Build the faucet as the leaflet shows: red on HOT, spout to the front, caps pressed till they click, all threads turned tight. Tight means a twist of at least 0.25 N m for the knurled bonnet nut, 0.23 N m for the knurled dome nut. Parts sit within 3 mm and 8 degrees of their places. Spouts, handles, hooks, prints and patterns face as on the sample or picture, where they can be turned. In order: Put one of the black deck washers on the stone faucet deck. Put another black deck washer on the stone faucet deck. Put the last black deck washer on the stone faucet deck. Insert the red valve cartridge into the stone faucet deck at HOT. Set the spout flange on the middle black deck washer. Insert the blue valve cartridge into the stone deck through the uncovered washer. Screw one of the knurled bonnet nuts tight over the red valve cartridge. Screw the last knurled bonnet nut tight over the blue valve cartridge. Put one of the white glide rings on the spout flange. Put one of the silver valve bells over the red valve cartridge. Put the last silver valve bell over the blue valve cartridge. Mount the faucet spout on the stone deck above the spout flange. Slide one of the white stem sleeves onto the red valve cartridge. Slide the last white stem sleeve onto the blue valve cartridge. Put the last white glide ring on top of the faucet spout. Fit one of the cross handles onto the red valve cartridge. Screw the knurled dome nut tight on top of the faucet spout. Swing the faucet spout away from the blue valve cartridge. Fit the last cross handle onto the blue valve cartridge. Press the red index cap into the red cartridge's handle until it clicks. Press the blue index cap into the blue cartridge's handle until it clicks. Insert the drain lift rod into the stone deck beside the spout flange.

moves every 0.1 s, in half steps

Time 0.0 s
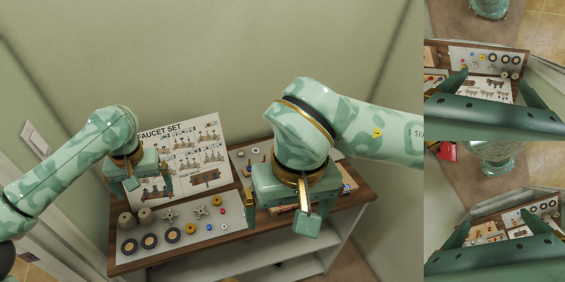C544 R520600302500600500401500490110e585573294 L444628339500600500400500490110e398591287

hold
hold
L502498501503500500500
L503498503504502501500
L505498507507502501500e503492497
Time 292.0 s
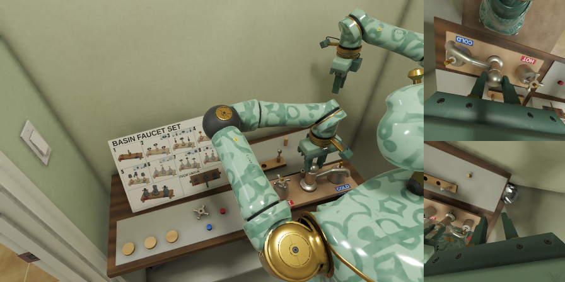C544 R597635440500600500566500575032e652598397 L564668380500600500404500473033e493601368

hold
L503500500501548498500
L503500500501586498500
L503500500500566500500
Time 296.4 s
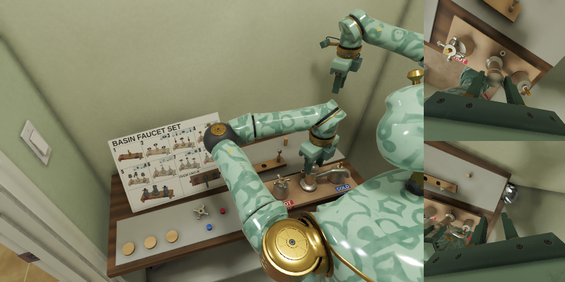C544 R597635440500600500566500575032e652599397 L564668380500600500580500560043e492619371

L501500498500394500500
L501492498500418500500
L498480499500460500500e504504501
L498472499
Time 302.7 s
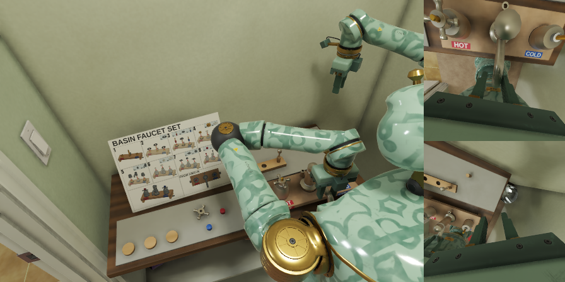C544 R598635440500600500566500575032e652599397 L567673357500600500599500511031e496620373

L504498498499502502505
L516498500
L513488501500500500500
L502476501
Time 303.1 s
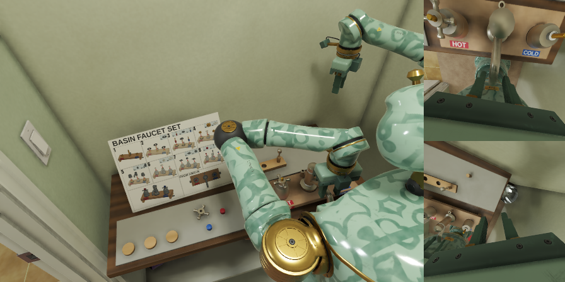C544 R597635440500600500566500575032e651599398 L569671357500600500599500511036e499619374

L480466501500498500500
L458464503500496500500
L432474505500494500500
L414488507500492500500
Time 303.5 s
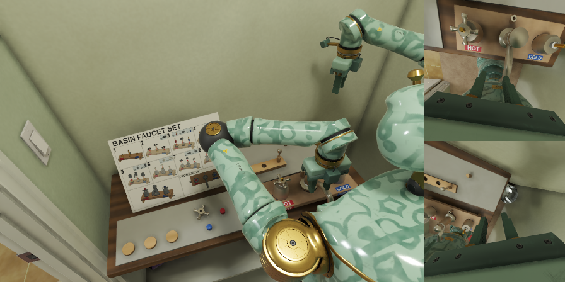C544 R598635440500600500566500575032e652599397 L558665358500600500599500514036e489615370

L401496510500492500500
L397498509499492502500
L394500509499490502500
L396500510502490501512
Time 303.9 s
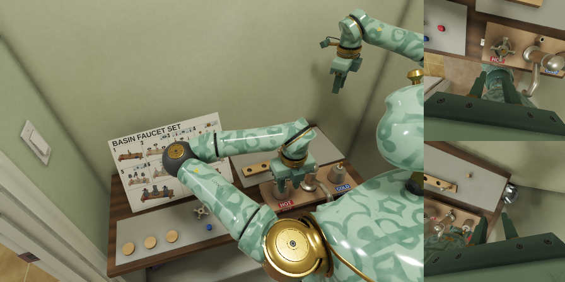C544 R597635440500600500566500575032e652599397 L536665360501600500598499521042e467616354

L397498509502492501500
L396500507500492503500
L397506509499490502500
L399512510499490502500
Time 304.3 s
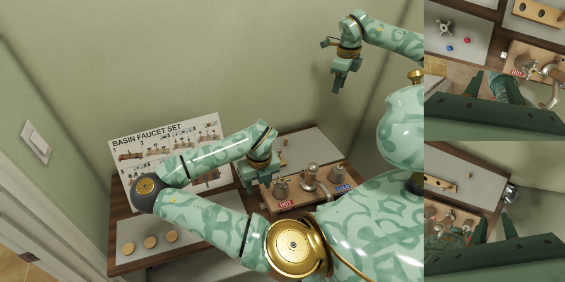C544 R597635440500600500566500575032e652599397 L514666362501600500596499528048e451617332

L403524508500490503500
L407538509500490503500
L410550509500492503500
L410554509502492501500
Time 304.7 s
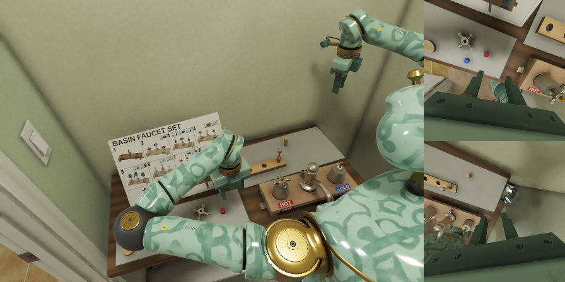C544 R597635440500600500566500575032e652599397 L497673364501600500594500533048e444622314

L411556508502490501500
L411556508500490503500
L415554506500492503500
L423548507500492503500
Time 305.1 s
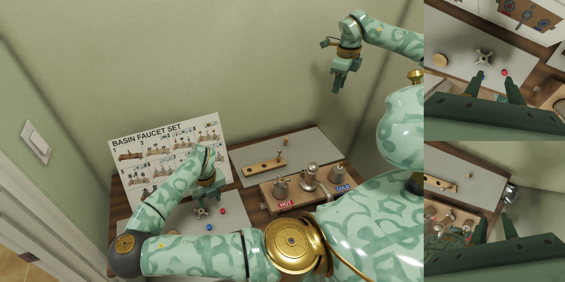C544 R597635440500600500566500575032e652599397 L476686365500600500592500540048e443627302

L442536505502494501500
L462524504502496501500
L480516501
L494512500
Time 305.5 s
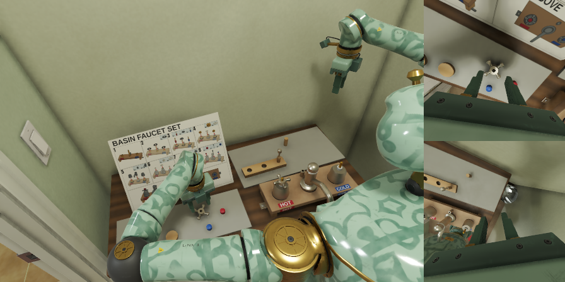C544 R597635440500600500566500575032e652599397 L469691366500600500591500543048e443628299

L500514500
L500518500
L501514498
L501506498
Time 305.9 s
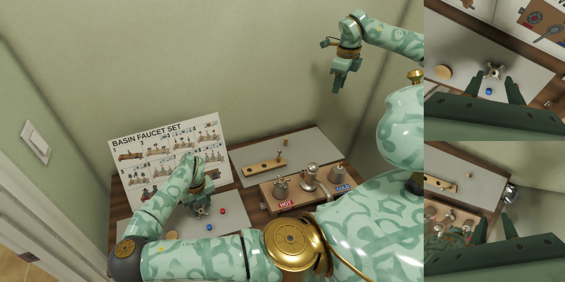C544 R597635440500600500566500575032e652599397 L469694366500600500590500543048e443629299

L501502498
L500502500
L500502500
hold
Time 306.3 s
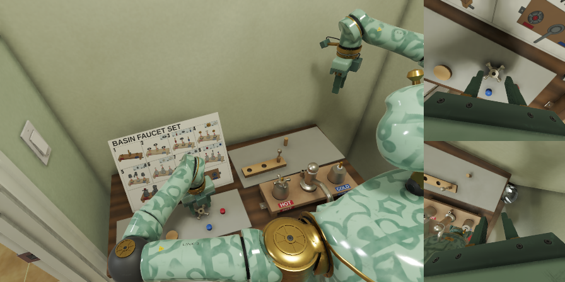C544 R597635440500600500566500575032e652599397 L469695366500600500591500543048e443629299

hold
hold
L498506499
L497516500
L497524500
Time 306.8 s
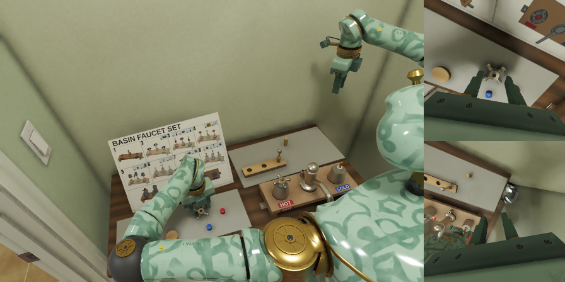C544 R597635440500600500566500575032e652599397 L469697366500600500591500542048e443629299

L498528499
L498524499
L498516499
hold
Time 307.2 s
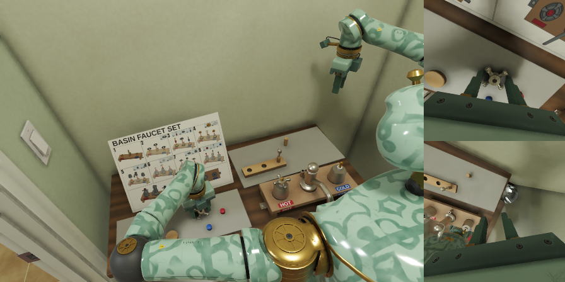C544 R597635440500600500566500575032e652599397 L468702366500600500591500542048e443630300

hold
L501498498500500500473
hold
hold
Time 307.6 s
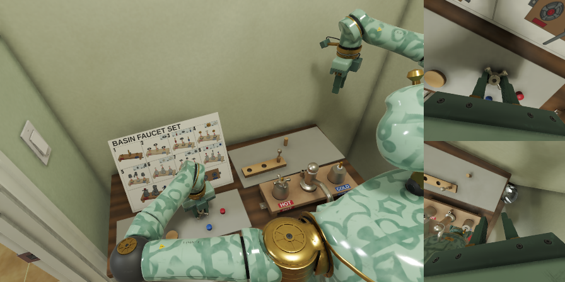C544 R597635440500600500566500575032e652599397 L468702366500600500591500542029e443630300

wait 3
L500492500500500500490
L500484500
L501480498
L503480500
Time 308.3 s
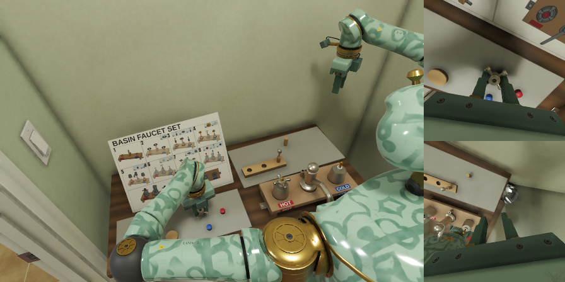C544 R597635440500600500566500575032e652599397 L468700366500600500591500543029e443630300

L511478502500498500500
L524474503500496500500
L546460505500494500500
L563446507500490500500e501482533
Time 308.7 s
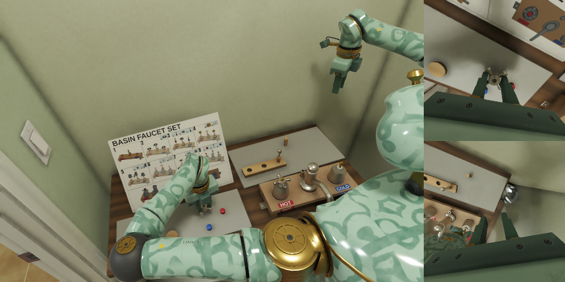C544 R597635440501600500566500575032e652599397 L474693367500600500589500545029e443629302

L573436510500488500500
L577432512498488499500
L579430510498488499500
L579430510500488500500
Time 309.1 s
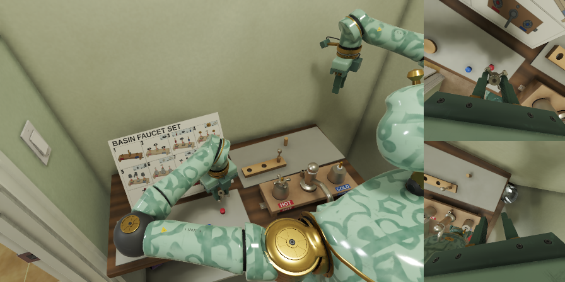C544 R597635440501600500566500575032e652598397 L490679370500600500585500553029e444624313

L580430511500488500500
L582432510498488499500
L579432510500488497500
L579434510500488497500
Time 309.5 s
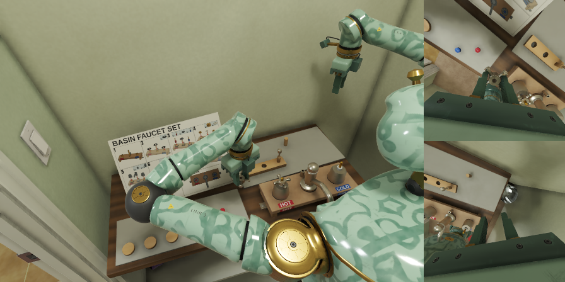C544 R597635440501600500566500575032e652598397 L507664372499600500580501561029e449618329

L584444510500488500500
L590458512500488500500
L597476513501488498500
L600490513500488497500
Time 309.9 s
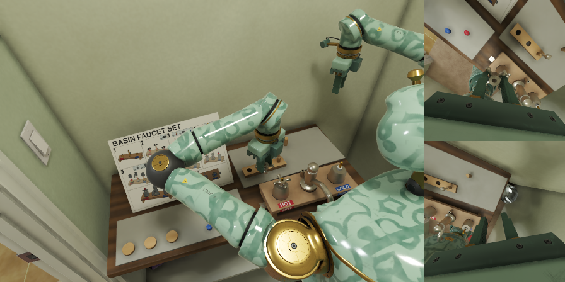C544 R597635440501600500566500575032e652598397 L523655375499600500574501567029e461612347

L603498513500488497500
L603500515500488500500
L604500514500488500500
L604500514501488498500
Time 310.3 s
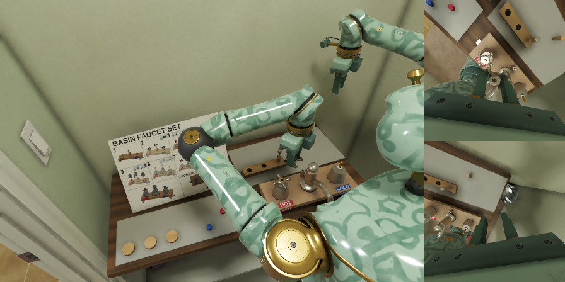C544 R597635440501600500566500575032e652598397 L545655378499600499568501573029e479611363

L604500514501488498500
L604502514501488498500
L603508515501488498500
L600512516501488498500
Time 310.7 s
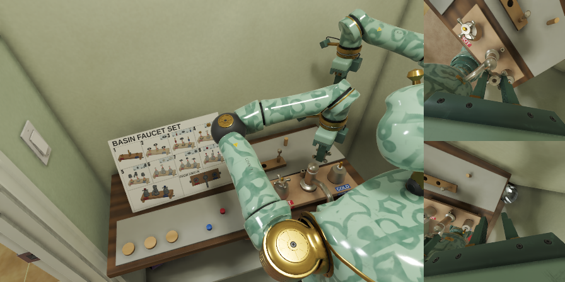C544 R597635440501600500566500575032e652598397 L571655381499600499560501580029e500611373

L593520515501490498500
L585526512501490498500
L565524511501492498500
L540518509501494498500
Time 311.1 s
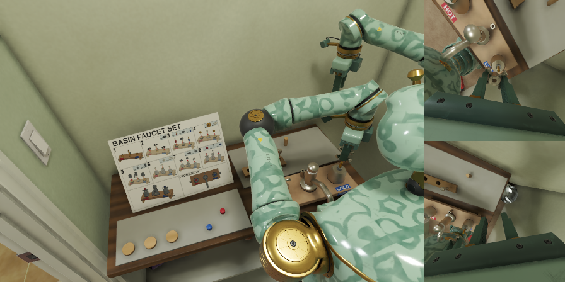C544 R598635440500600500566500575032e652598397 L589660384499600499554501584029e518613376

L517512504
L504510501
L500512500
L500514500
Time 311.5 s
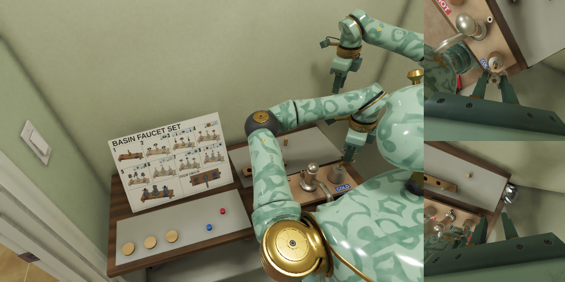C544 R597635440500600500566500575032e652598397 L591662384500600499553501585029e520615377

L500512500
L498508499
L498504499
hold
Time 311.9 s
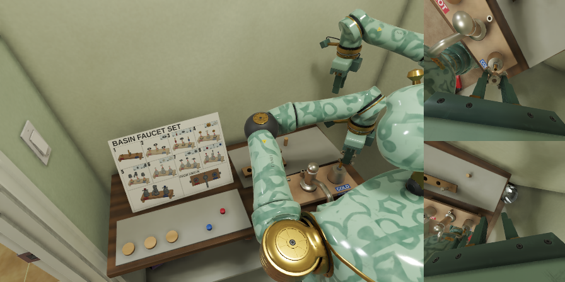C544 R597635440500600500566500575032e652598397 L591665385500600499553501585029e520617377

hold
hold
hold
L492506503501502498500
L486512507
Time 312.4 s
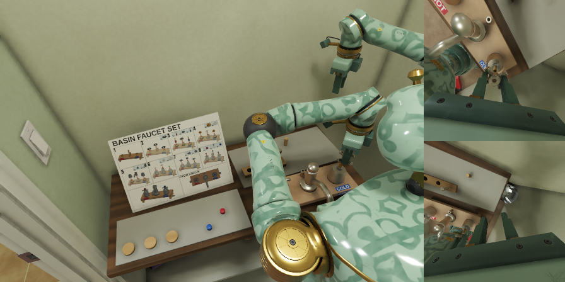C544 R598635440500600500566500575032e652598397 L590666385500600500553500585029e519617377

L488516505500502500500
L495514503
L500512500
L501510498
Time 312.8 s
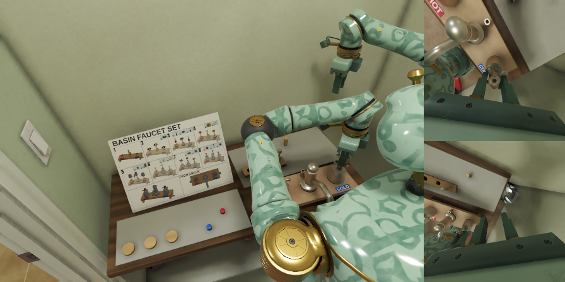C544 R598635440500600500566500575032e652598397 L589669386500600500554500584029e517619377

L501508498
L501508498500502500500
hold
hold
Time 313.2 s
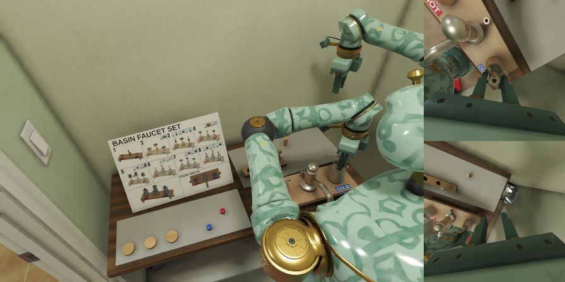C544 R597635440500600500566500575032e652598397 L589670386500600500555500584029e517620377

hold
L498508499
L498516499
L500522500
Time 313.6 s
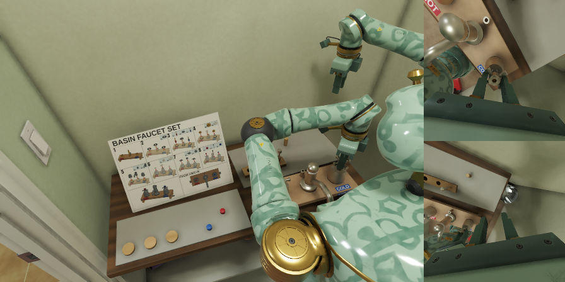C544 R597635440500600500566500575032e652598397 L589672386500600500555500584029e517621377

L500530500
L500532500
L498530499
L498524499
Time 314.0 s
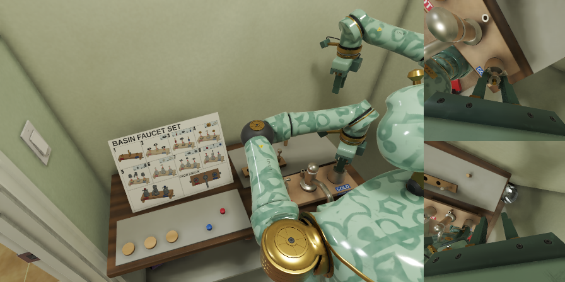C544 R597634440500600500566500575032e652598397 L589676386501600500555500584029e517624377

L500524500
L500526500
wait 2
L498514499
L498504499499500502511
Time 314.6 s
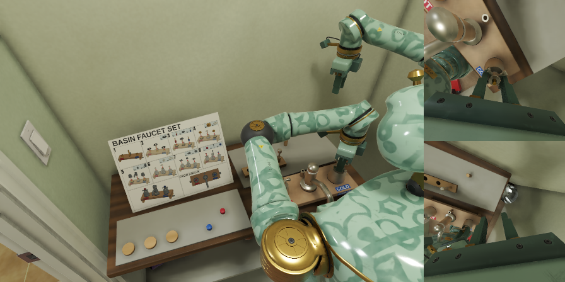C544 R597635440500600500566500575032e652599398 L589676386500600500555500584032e517624378

L498502499
L501498498
hold
L501494498
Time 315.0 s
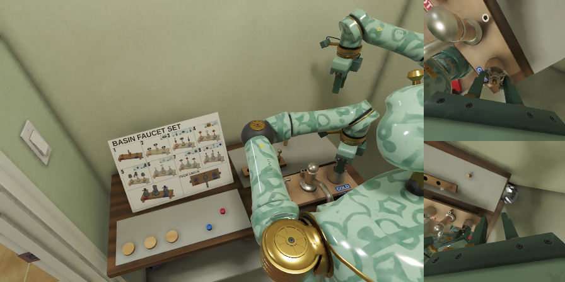C544 R597634440500600500566500575032e652598397 L589676386500600500555500584040e517624378

L500486500
L497472500
L490450499
L479434497
